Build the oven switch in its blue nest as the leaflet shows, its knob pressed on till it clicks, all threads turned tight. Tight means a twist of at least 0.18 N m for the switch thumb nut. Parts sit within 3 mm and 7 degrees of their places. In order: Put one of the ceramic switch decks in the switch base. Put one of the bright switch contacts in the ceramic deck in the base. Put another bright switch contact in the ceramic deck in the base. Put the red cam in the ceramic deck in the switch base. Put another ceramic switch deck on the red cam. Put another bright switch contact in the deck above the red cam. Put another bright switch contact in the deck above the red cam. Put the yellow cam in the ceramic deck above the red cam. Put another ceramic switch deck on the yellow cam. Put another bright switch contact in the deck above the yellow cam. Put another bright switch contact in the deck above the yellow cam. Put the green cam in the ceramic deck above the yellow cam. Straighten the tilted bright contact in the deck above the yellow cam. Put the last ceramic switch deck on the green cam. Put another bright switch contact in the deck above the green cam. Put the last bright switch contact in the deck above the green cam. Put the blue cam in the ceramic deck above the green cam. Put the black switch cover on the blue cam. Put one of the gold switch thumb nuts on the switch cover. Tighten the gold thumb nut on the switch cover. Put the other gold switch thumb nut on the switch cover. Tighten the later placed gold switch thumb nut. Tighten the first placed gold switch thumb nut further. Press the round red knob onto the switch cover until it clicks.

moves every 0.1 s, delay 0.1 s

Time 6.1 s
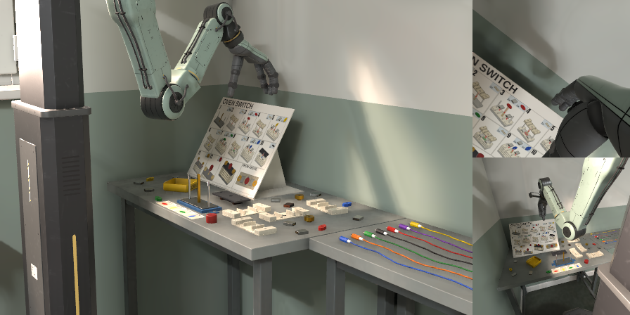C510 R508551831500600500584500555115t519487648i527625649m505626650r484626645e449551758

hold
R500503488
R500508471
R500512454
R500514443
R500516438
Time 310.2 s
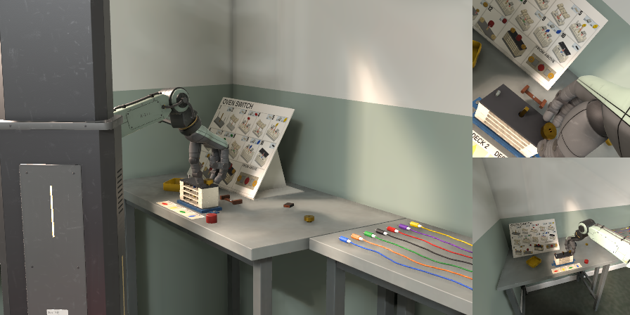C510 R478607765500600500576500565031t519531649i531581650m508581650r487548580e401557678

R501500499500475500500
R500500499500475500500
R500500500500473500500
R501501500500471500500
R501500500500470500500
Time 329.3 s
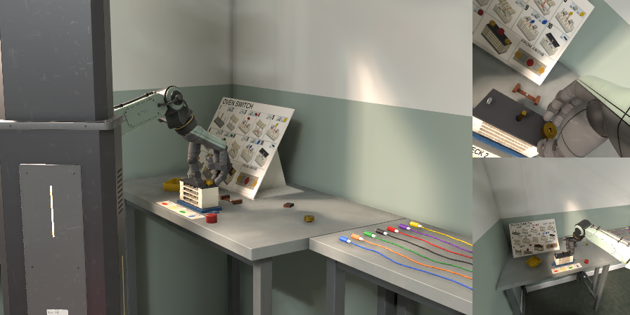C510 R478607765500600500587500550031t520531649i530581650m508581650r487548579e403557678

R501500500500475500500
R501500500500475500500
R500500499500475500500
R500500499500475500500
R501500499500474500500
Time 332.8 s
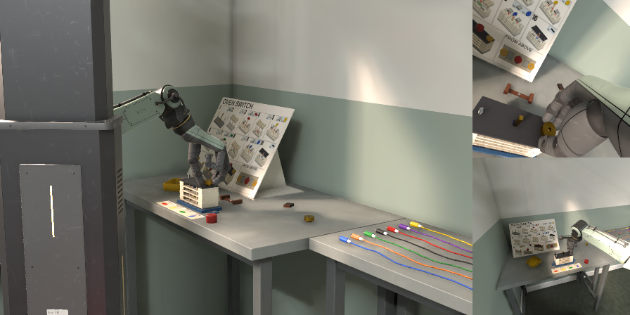C510 R479607765500600501597500524020t520537649i531576650m508576650r487550572e404557679

R500500502499533500500
R500500502499536500500
R501500501500540500500
R501500501500540500500t502504499
R501499501499526500500t501502500i500499500m500499500
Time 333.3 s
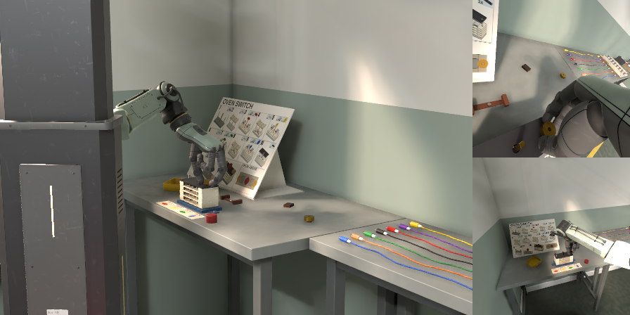C510 R478607765500600501591500458020t520537649i531577650m508576650r487550572e412558693

R501499501499510500500t500499500i500501500m500501500
hold
Ri500502500m500501500
Rt500499500i500502500m500501500
Rt500498500i500502500m500502500
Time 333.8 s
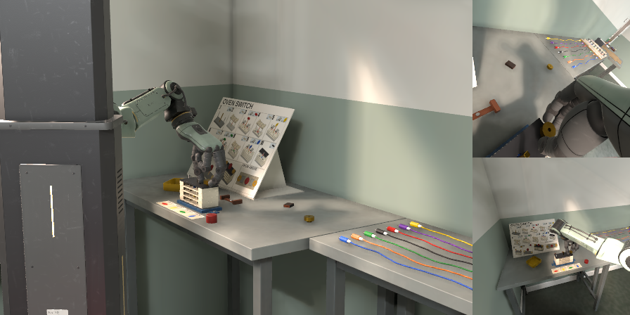C510 R479607765500600501583500444024t520535649i531578650m508577650r487550572e415557700

Ri500501500m500502500
R500500500m500502500r500499502
Rr500499505
Rr500499506
Rr500499505
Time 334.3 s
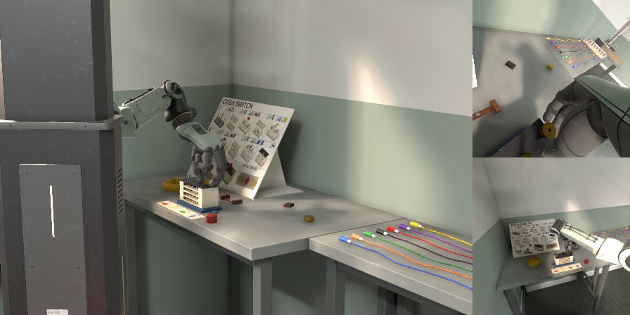C510 R479607765500600500583500444027t520533649i531579650m508580650r487549575e415557700

hold
R500500500500497500500t500498500i500501500m500501500r500500502
R500500500500482500500i500502500m500502500
R499500499500465500500
R499500498500459500500
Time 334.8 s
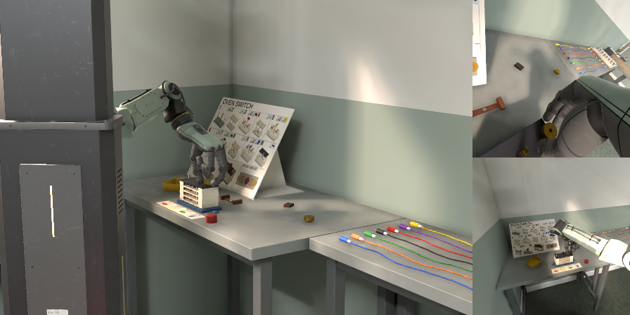C510 R479607765500600500592500460030t520531649i531581650m508581650r487549580e414557697

R500499498500462500500
R500500499501466499500
R500501500501468499500
R500500500501470500500
R500499499501473500500
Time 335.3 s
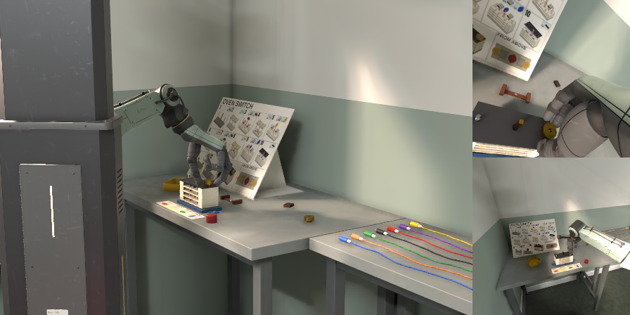C510 R479607765499600500596501526031t520531649i531581650m508582650r487549580e406557681

R500499499501475499500
R500500499500475499500
R500500500500475500500
R500501500500475500500
R501500500500475500500
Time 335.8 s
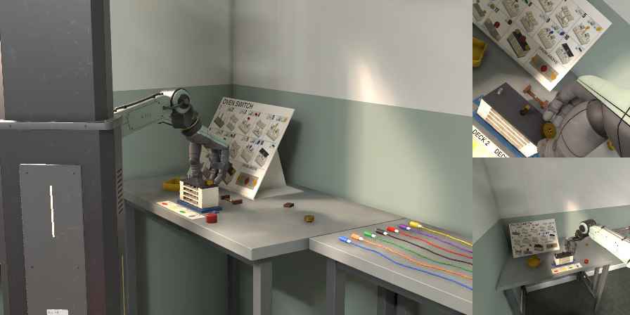C510 R479607765500600500573500569031t520531649i531581650m508582650r487549580e401557678

R501500499500475500500
R501500499500474500500
R500500500500472500500
R500500500500471501500
R501500500500470501500
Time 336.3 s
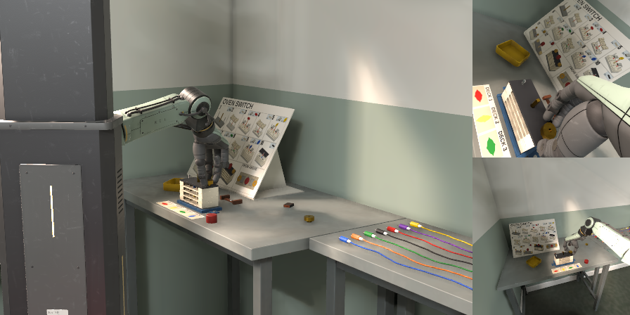C510 R479607765500600500530500595031t520531649i531581650m508582650r487549580e404558683

R501500500500468500500t500504500i500499500m500497500
R500501500499463500500t500506500i500496500m500495500
R500501500499460500500t500506500m500495500
R501500500499457501500t500502500i500496500m500495500
R501500500499453501500t499500499i500496500m500495499
